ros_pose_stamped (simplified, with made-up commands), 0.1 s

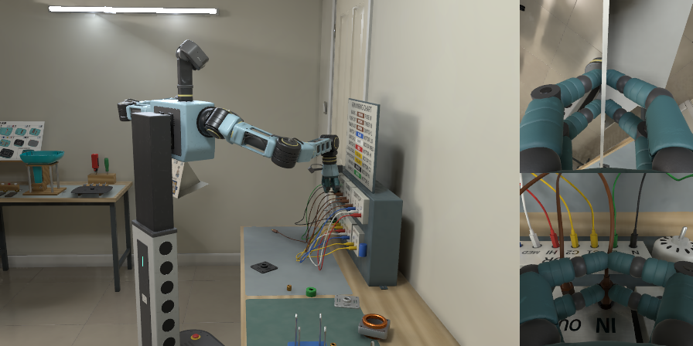R 516 -385 224, 6 -5 -100, 56 83 -1, 0, tips 19 -4 109, 19 7 108, -19 9 109, -19 -9 109. L 246 520 360, -25 0 -97, 97 -1 -25, 0, tips 19 4 129, 19 -9 129, -19 -9 130, -19 3 129. Base. Camera -857 -1709 713, 59 78 -21, 80 -60 1
right_pose: {position: {x: 0.5158, y: -0.3848, z: 0.2241}, orientation: {x: 0.293, y: 0.955, z: -0.014, w: 0.035}}
right_gripper: {position: 0.0000}
right_thumb: {thumb_x: 0.0186, thumb_y: -0.0044, thumb_z: 0.1091}
right_index: {index_x: 0.0186, index_y: 0.0074, index_z: 0.1084}
right_middle: {middle_x: -0.0186, middle_y: 0.0094, middle_z: 0.1089}
right_ring: {ring_x: -0.0186, ring_y: -0.0095, ring_z: 0.1092}
left_pose: {position: {x: 0.2457, y: 0.5201, z: 0.3597}, orientation: {x: -0.703, y: -0.700, z: 0.091, w: 0.088}}
left_gripper: {position: 0.0000}
left_thumb: {thumb_x: 0.0185, thumb_y: 0.0039, thumb_z: 0.1288}
left_index: {index_x: 0.0186, index_y: -0.0085, index_z: 0.1291}
left_middle: {middle_x: -0.0186, middle_y: -0.0094, middle_z: 0.1297}
left_ring: {ring_x: -0.0186, ring_y: 0.0027, ring_z: 0.1295}
base: {forward: 0.0000, left: 0.0000, turn_left: 0.000}

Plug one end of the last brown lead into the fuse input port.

right_pose: {position: {x: 0.5237, y: -0.3902, z: 0.2242}, orientation: {x: 0.293, y: 0.955, z: -0.014, w: 0.036}}
right_thumb: {thumb_x: 0.0186, thumb_y: 0.0015, thumb_z: 0.1044}
right_index: {index_x: 0.0186, index_y: -0.0021, index_z: 0.1015}
right_middle: {middle_x: -0.0186, middle_y: -0.0004, middle_z: 0.1018}
right_ring: {ring_x: -0.0186, ring_y: 0.0003, ring_z: 0.1020}
left_pose: {position: {x: 0.2465, y: 0.5196, z: 0.3605}, orientation: {x: -0.703, y: -0.700, z: 0.090, w: 0.090}}
left_thumb: {thumb_x: 0.0185, thumb_y: -0.0150, thumb_z: 0.1170}
left_index: {index_x: 0.0186, index_y: 0.0254, index_z: 0.1021}
left_middle: {middle_x: -0.0186, middle_y: 0.0276, middle_z: 0.0997}
left_ring: {ring_x: -0.0186, ring_y: -0.0302, ring_z: 0.1035}
base: {forward: 0.0000, left: -0.0002, turn_left: 0.000}
